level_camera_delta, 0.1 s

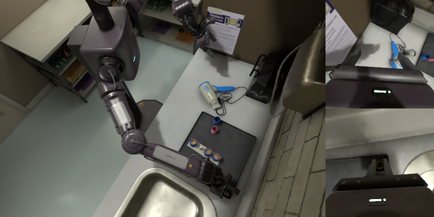R 193 969 30, 41 87 -27, -55 0 -83, 20. L 189 756 735, 64 77 -9, -15 0 -99, 110. Base. Camera 1907, -11 89 45, 99 12 0

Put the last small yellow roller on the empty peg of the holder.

R500497500500500500496 L500500500 B500500500
